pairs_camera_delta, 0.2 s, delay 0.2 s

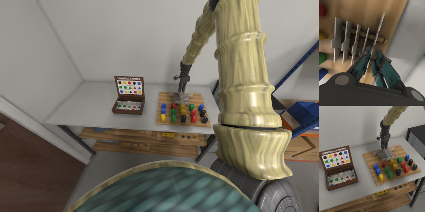R 198 -145 946, 1 69 72, 8 -72 69, 14. Base. Head -24 46. Camera 662, 0 -70 -72

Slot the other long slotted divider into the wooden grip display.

position x=+0 y=+9 z=+9 grip=-1 | base forward=+0 left=+0 turn_left=+0.0
